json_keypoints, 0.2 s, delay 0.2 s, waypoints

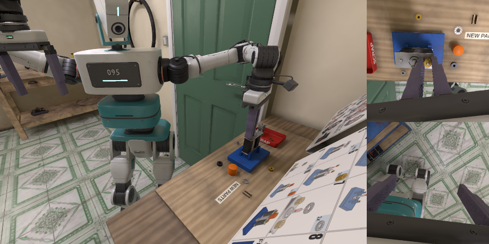R 304 -165 1158, 0 0 -100, 0 -100 0, 128. L 266 512 983, 0 0 -100, 80 -59 0, 16. Camera 784 307 1309, -88 -6 -48, -5 100 -2
{"right": {"points": [304.6, -165.9, 1277.8, 304.4, -91.5, 1158.1, 304.1, -239.5, 1157.5]}, "left": {"points": [266.0, 512.1, 1102.6, 280.1, 501.1, 982.6, 251.4, 522.3, 982.6]}}

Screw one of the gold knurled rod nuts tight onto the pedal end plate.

{"right": {"points": [304.6, -165.8, 1277.7, 304.4, -91.4, 1158.0, 304.1, -239.4, 1157.4]}, "left": {"points": [266.3, 511.9, 1103.6, 278.4, 492.5, 983.6, 253.5, 530.8, 983.6]}}
